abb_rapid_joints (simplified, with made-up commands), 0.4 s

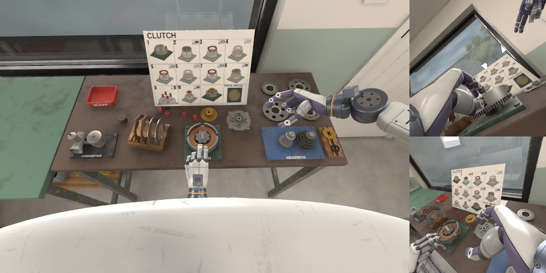R joints 20 75 -44 108 128 -32 -8, 455 -240 201, -19 74 -64, 97 25 0, 65, tips 15 7 125, 24 87 126, 6 87 126, -10 40 66, -21 39 60. L joints -17 4 -44 82 42 59 -48, 395 -1 59, 94 -4 -34, -34 0 -94, 10, tips 15 -34 125, 24 -59 126, 6 -59 125, -10 -43 56, -22 -41 51. Torso joints 849. Base. Head -1 62. Camera 115 -2 692, 47 -1 -88, -2 -100 0
T_ROB_R: MoveAbsJ [20.3,75.4,-43.7,107.8,127.6,-31.9,-8.1], v10, fine, tool0;
T_ROB_R: g_MoveTo 65.2;
T_ROB_R: Set_thumb [14.8,6.8,124.7];
T_ROB_R: Set_index [24.0,86.8,125.6];
T_ROB_R: Set_middle [5.9,87.1,125.6];
T_ROB_R: Set_ring [-9.6,40.2,66.1];
T_ROB_R: Set_little [-21.5,38.9,59.7];
T_ROB_L: MoveAbsJ [-17.2,3.8,-43.6,81.9,41.8,59.3,-48.5], v10, fine, tool0;
T_ROB_L: g_MoveTo 10.2;
T_ROB_L: Set_thumb [14.9,-34.0,124.6];
T_ROB_L: Set_index [23.6,-59.1,125.6];
T_ROB_L: Set_middle [6.0,-59.4,125.2];
T_ROB_L: Set_ring [-10.0,-43.0,55.7];
T_ROB_L: Set_little [-21.8,-41.4,51.1];
Set_torso [849.4];
Set_base [0.0,0.0,0.0];
Set_head [-1.4,61.8];

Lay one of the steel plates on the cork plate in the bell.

T_ROB_R: g_MoveTo 65.7;
T_ROB_R: Set_thumb [14.8,6.7,124.7];
T_ROB_R: Set_index [24.0,86.9,125.6];
T_ROB_R: Set_middle [5.9,87.7,125.9];
T_ROB_R: Set_ring [-9.7,40.2,65.8];
T_ROB_R: Set_little [-21.3,38.9,59.8];
T_ROB_L: MoveAbsJ [-19.4,4.1,-44.2,82.8,40.9,60.9,-48.9], v50, fine, tool0;
T_ROB_L: g_MoveTo 10.9;
T_ROB_L: Set_thumb [14.6,-33.9,124.5];
T_ROB_L: Set_index [23.6,-59.9,125.6];
T_ROB_L: Set_ring [-10.0,-41.5,58.2];
T_ROB_L: Set_little [-21.8,-41.4,52.1];
